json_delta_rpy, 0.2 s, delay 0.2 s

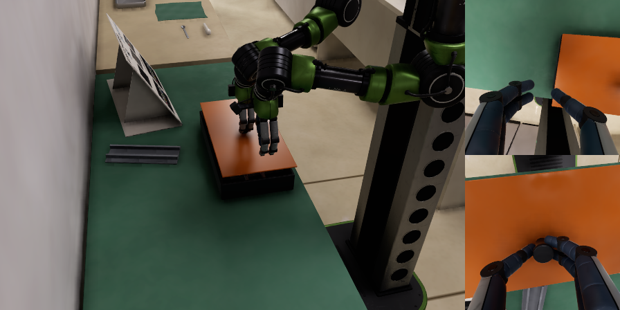R 366 -128 108, 1 8 -100, 5 100 8, 12, tips 0 -17 144, 12 11 146, -12 13 146. L 373 93 192, 0 10 -99, -3 -99 -10, 26, tips 0 22 145, 12 -21 146, -12 -21 147. Base. Camera 666 981 864, -18 -78 -60, -97 23 0

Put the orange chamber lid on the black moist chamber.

{"right": {"position": {"x": 0.3, "y": 0.6, "z": -6.1}, "rotation": {"roll": 0.3, "pitch": -0.4, "yaw": 0.0}, "grip": 0.00, "thumb": {"thumb_x": 0.0, "thumb_y": -1.0, "thumb_z": 1.2}}}
